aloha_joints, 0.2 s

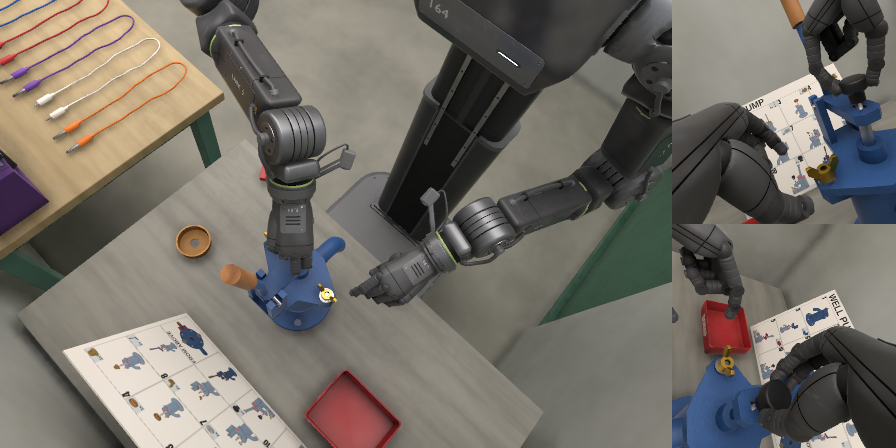R joints 46 32 -69 114 37 -66 29, 449 -4 306, 0 0 -100, 70 71 0, 22, tips 13 20 104, 20 55 105, 5 55 106, -8 34 49, -18 33 44. L joints -22 17 -17 128 4 -40 28, 403 99 273, 34 -37 -86, -93 1 -37, 29, tips 12 -11 104, 12 -68 105, 5 -37 62, -8 -34 56, -18 -33 50. Torso joints 898. Base. Camera 616 144 962, -34 -20 -92, -68 73 9
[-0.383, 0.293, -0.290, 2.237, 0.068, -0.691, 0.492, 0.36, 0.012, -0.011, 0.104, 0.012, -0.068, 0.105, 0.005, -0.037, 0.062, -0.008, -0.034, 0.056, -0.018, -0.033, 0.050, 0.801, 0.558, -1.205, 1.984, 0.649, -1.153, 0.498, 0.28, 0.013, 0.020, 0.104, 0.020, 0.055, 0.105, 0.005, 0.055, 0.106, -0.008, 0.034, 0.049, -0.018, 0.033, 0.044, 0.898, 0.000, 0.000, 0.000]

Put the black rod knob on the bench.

[-0.384, 0.293, -0.290, 2.238, 0.068, -0.691, 0.492, 0.36, 0.012, -0.011, 0.104, 0.012, -0.068, 0.105, 0.005, -0.037, 0.063, -0.008, -0.034, 0.055, -0.017, -0.033, 0.050, 0.805, 0.559, -1.203, 1.990, 0.653, -1.159, 0.500, 0.09, 0.015, 0.037, 0.100, 0.019, 0.048, 0.103, 0.004, 0.046, 0.102, -0.008, 0.035, 0.048, -0.018, 0.034, 0.043, 0.898, 0.000, 0.000, 0.000]
